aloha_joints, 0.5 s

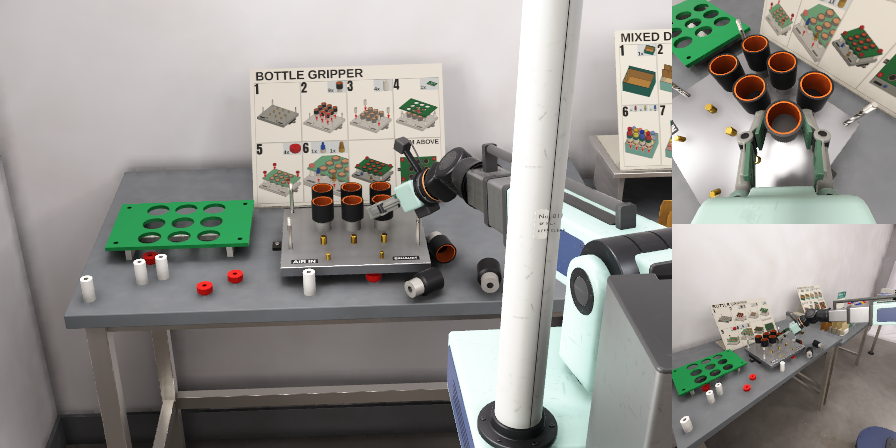R joints -13 78 72 72 46 -36 -59, 761 257 86, 59 57 -58, 69 -72 0, 43. Torso joints 697. Camera -847 385 923, 88 -2 -48, -4 -100 -3
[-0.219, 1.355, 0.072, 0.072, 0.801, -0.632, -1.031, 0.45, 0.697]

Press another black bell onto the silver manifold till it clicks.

[-0.218, 1.351, 0.072, 0.072, 0.812, -0.628, -1.042, 0.60, 0.698]
